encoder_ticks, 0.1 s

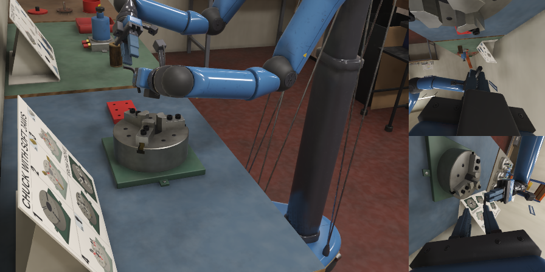R joints -5 30 79 58 -92 -7, 620 21 258, 6 86 -51, -43 49 76, 29. L joints 15 23 79 71 -94 83, 615 144 234, 26 -91 -33, 94 16 30, 8. Torso joints 783. Base. Camera 791 1251 685, -28 -83 -49, -96 29 6
1991,2394,2946,2708,997,1974,29,2224,2310,2947,2860,984,2990,8,783,0,0,2048

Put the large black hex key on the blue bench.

1974,2302,3144,2510,1032,1977,29,2244,2310,2957,2834,975,3022,0,783,0,0,2048
